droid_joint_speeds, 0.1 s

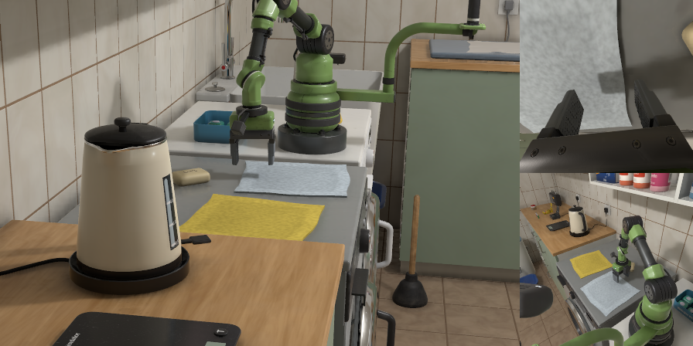R joints 19 56 101 -2 28 -35, 310 -99 47, 0 4 -100, 7 -100 -4, 70. Camera 2162 223 578, -94 -16 -29, -17 99 1

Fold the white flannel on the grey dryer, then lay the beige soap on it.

[0.00, 0.27, -0.09, 0.10, -0.21, 0.01, 0.26]
